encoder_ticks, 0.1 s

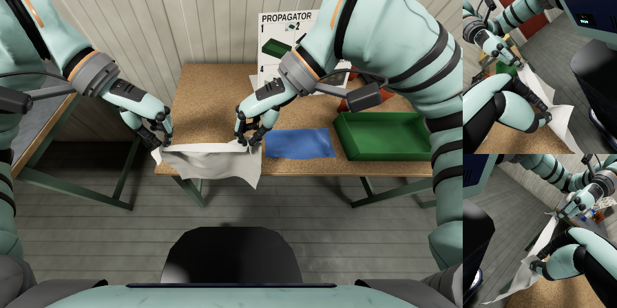R joints 82 54 -39 126 138 -91 32, 329 -41 251, -20 0 -98, 1 100 0, 0, tips 14 42 102, 13 54 104, 6 38 53. L joints 64 62 -19 128 152 -106 28, 328 135 250, -20 0 -98, 0 100 0, 0, tips 13 -34 103, 14 -47 104, 5 -37 53. Torso joints 194. Base. Head 0 50. Camera 164 0 496, 49 0 -87, 0 -100 0
2978,2662,1601,3478,3618,1015,2407,0,14,42,102,13,54,104,6,38,53,2772,2757,1835,3509,3776,841,2372,0,13,-34,103,14,-47,104,5,-37,53,194,0,0,2048,2048,2614

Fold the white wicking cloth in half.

2956,2660,1598,3491,3602,1029,2403,0,14,49,99,15,45,101,6,38,53,2749,2757,1835,3520,3767,851,2365,0,14,-41,100,15,-40,101,5,-37,53,194,0,0,2048,2048,2614
